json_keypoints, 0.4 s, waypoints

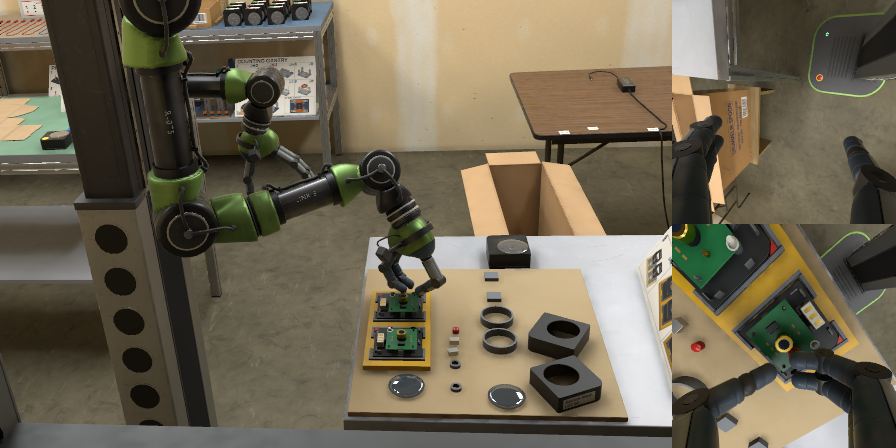R 439 -130 975, 0 1 -100, -83 56 1, 12, tips 0 -15 130, 12 13 129, -12 14 131. L 136 221 1031, 34 0 -94, -94 0 -34, 126, tips 0 75 145, 12 -74 147, -12 -74 147. Base. Camera 489 -1397 1762, -13 88 -45, 99 11 -6
{"right": {"points": [439.1, -131.1, 1094.9, 452.2, -139.0, 974.8, 425.7, -121.1, 975.0], "thumb": [0.0, -15.4, 129.8], "index": [11.5, 13.5, 128.7], "middle": [-11.5, 13.9, 130.7]}, "left": {"points": [95.1, 221.0, 1143.6, 66.9, 220.6, 1006.0, 204.4, 220.5, 1055.3], "thumb": [0.0, 75.2, 145.4], "index": [11.5, -74.1, 146.5], "middle": [-11.5, -74.1, 146.5]}, "base": [0.0, 0.0, 0.000]}

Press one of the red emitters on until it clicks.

{"right": {"points": [439.3, -131.2, 1086.1, 452.9, -139.4, 966.0, 425.6, -120.9, 966.2], "thumb": [0.0, -15.1, 129.6], "index": [11.5, 14.7, 131.4], "middle": [-11.5, 13.7, 130.7]}, "left": {"points": [95.1, 221.1, 1143.5, 66.9, 220.7, 1005.9, 204.4, 220.5, 1055.3]}, "base": [0.1, 0.1, 0.000]}
